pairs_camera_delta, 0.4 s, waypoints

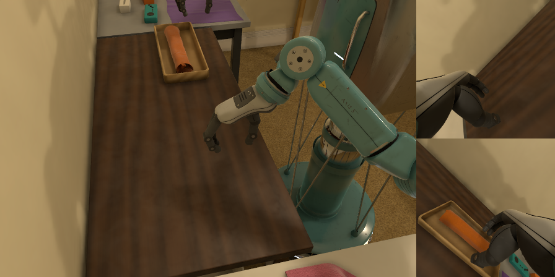R -38 -407 1052, 0 71 71, -98 15 -15, 56, tips 15 11 125, 21 83 125, 4 82 126. L 50 6 680, 0 71 71, 99 -12 11, 52, tips 15 -13 125, 21 -81 125, 4 -80 125. Base. Camera 608, 0 -71 -71

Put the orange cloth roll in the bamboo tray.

done
